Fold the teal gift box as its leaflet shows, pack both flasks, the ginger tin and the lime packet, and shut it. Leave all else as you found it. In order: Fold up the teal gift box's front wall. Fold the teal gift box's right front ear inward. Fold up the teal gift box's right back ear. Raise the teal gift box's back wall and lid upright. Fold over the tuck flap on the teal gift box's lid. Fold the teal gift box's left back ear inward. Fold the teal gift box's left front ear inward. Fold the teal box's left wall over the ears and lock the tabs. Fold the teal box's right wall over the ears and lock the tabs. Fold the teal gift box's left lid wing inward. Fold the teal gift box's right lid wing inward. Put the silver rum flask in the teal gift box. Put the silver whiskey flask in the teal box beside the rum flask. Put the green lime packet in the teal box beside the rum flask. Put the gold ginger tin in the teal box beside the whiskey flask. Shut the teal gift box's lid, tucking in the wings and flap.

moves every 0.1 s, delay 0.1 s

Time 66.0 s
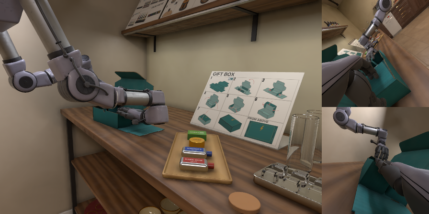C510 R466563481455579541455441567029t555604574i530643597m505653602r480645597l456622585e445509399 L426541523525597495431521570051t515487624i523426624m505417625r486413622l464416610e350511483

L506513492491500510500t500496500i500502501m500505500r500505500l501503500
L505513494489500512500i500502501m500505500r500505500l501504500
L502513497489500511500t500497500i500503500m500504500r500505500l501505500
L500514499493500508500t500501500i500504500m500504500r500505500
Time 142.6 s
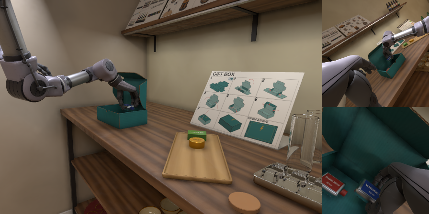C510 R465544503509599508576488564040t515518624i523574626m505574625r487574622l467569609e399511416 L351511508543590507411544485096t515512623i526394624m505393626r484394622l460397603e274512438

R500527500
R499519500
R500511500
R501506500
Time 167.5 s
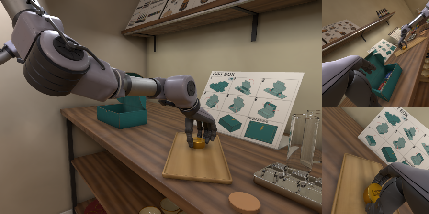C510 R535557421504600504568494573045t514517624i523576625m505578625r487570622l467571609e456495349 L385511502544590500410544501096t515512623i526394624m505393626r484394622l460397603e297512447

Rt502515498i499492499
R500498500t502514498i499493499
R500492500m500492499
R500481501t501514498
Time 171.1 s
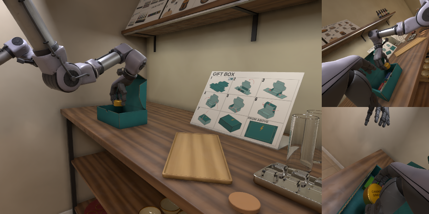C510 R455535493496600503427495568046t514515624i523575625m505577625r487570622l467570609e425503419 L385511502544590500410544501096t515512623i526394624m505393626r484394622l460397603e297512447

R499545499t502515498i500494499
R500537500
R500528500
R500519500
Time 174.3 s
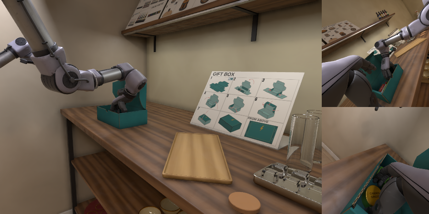C510 R455554493496600504427495568062t515508624i524585625m505586626r486586622l464586609e425504416 L389511505545589498411545504096t515512623i526394624m505393626r484394622l460397603e302513451

R502453495502502501500 L525496523500506497500
R505455488504505503500 L525495523500506497500
R511463479508511505500 L525495523499506496500
R516470474512516508500 L525496523499506496500
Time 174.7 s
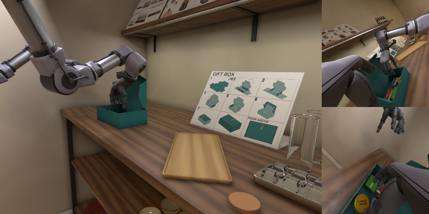C510 R456535491495600507429491570062t515508624i524585625m505586626r486586622l464586609e426505414 L400509516549587492414549512096t515512623i526394624m505393626r484394622l460397603e315512464

R520472474515518509500 L525496523500506497500
R524470480516518509500 L526496522500506497500
R526469484516519510500 L525495524500506497500
R526469486516519510500 L525496523500506497500
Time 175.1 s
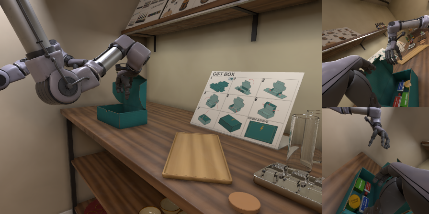C510 R464521482489595530451469581062t515508624i524585625m505586626r486586622l464586609e436510390 L412507526552584486418554519096t515512623i526394624m505393626r484394622l460397603e327507476

R526468486516519510500 L525496524500506497500
R526468485516519509500 L525496523500505497500
R518479490512513506500 L517496516500503497500
R508491495506506503500 L507498507
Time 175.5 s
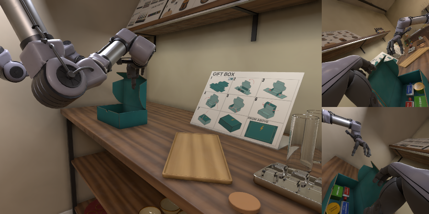C510 R474507477489584553479446582062t515508624i524585625m505586626r486586622l464586609e448504365 L423505535555581481423558526096t515512623i526394624m505393626r484394622l460397603e338499487

R501499500
hold
hold
hold
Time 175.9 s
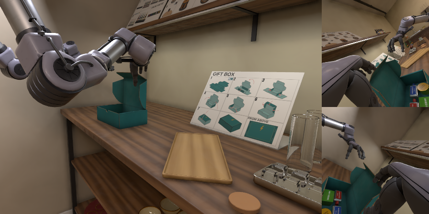C510 R476505476489581558485441579062t515508624i524585625m505586626r486586622l464586609e450503361 L424505537556581480424559527096t515512623i526394624m505393626r484394622l460397603e340497489

hold
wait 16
R511500510500501500500t500497500i500504500m500503500r500503500 L511500509
R521500520499502500500t500494500i501507500m500506500r499506500l499506499 L522500518500499501500
R526498525499502500500t500491500i501509500m500509500r499509500l498509498 L528498524500497501500
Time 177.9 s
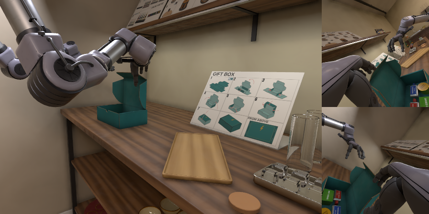C510 R478505477490581558486441580064t515507624i524586625m505586626r486587622l464586609e450503363 L426505538556581480424559527096t515512623i526394624m505393626r484394622l460397603e342496490

R525500523500502500500t500489500i501510500m500510500r499510500l498509497 L526501522
R522506523500503500500t500489499i501510500m500511499r499510500l498508496 L526506518501497501500
R519510526t500490498i501510499m500511499r499510500l498507497 L528509515
R512515526499502500500r499507499l499506497 L526515508501497500500
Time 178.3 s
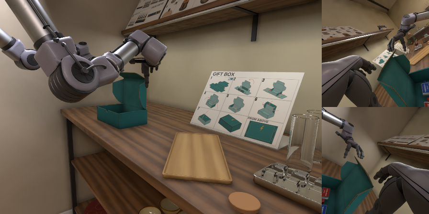C510 R489506487491581558488442580089t515495624i525599625m505599626r485599622l462596606e452503378 L438506547555581482422558524096t515512623i526394624m505393626r484394622l460397603e352485496

R505519523499503500500m500504500 L523520501501497500500
R493524520499503499500t501498500 L519525491500497501500
R485524517500503499500r500501500 L515523483501497501500
R479516516 L513517477
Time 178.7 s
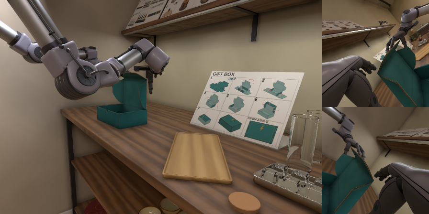C510 R491514498493582557491443581096t515488623i526605624m505607625r484606621l460602603e448505390 L448513548555582484421558522096t515512623i526394624m505393626r484394622l460397603e359479497

R477507517 L514507475
R479500516 L513500478
R481499512500500499500 L509500479500500499500
R485502503503500496500t500501500 L502502484503500496500
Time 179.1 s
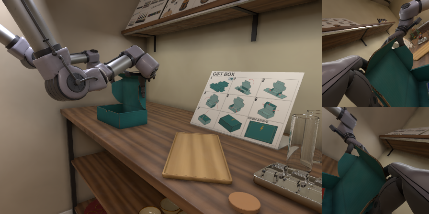C510 R482518505494582557492442581096t515487623i526605624m505607625r484607621l460602603e437508398 L454518538555582486421557521096t514512623i526394624m505393626r484394622l460397603e362486488

R490503498506500493500 L497503490506500493500t501499501
R492504495508500492500 L494505493507500491500
R492505495509500491500t500503501 L493505493508500490500t501498501
R490508492510500489500 L491507491510500488500t502497501
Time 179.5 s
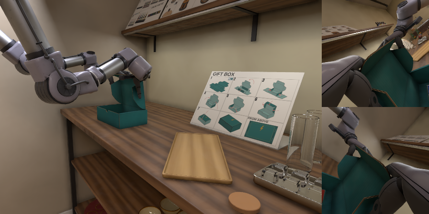C510 R478518505501577563487437577096t515486622i526606624m505607625r484607621l460602603e431510396 L453518534562578492426562525096t514514622i526394624m505393626r484394622l460397603e359492481

R488510490511500487500 L488510489511500487500
R487512489512500486500t501503501 L487513489512500486500t501496501
R487513490512500486500t501503501 L488514489512500486500i500502501
R488514489509500489500 L488515489509500489500
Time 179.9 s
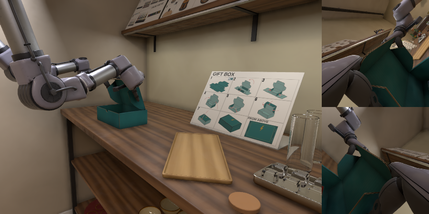C510 R473521502515565575475430566096t515487623i526607624m505607625r484607621l460602603e425513387 L449521530576565503438570536096t515513623i526393624m505393626r484394622l460397603e352500475

R488516488506500492500t501503501 L487516488506500492500
R487517488504500496500i500497501 L487518488503500495500i500504501
R487517489 L487517489
R491511493i500499500 L492511493
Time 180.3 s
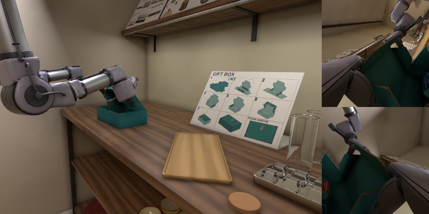C510 R468527497522555581466427559096t515489623i526605624m505607625r484607621l460602603e421514379 L444527525583555510447573543096t515512623i526395625m505393626r484394622l460397603e345505470

R497504498500499500500i500501500 L497505497t502498500
Li500497499
Rt502501500 Lt502497500i500496498
Rt501502500 Lt502497501i501495499
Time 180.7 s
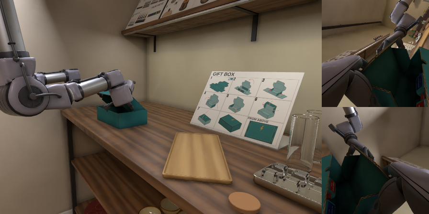C510 R466529496522555581465427559096t515489623i526606624m505607625r484607621l460602603e420514377 L442529524583554510447573543096t515511623i525399626m505393626r484394622l460397603e343506469

Li501495498
Li500496498
Rt501503500 Lt501499500i500498499
L500500500i500500501
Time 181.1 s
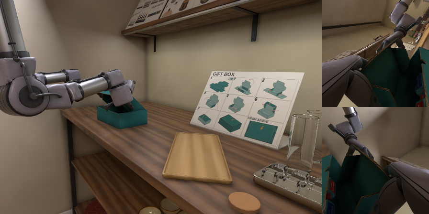C510 R466529496522555581465427559096t516490623i526606624m505607625r484607621l460602603e420514377 L442530524583554509447573543096t516509623i526394624m505393626r484394622l460397603e343506469

hold
hold
hold
Li500501500
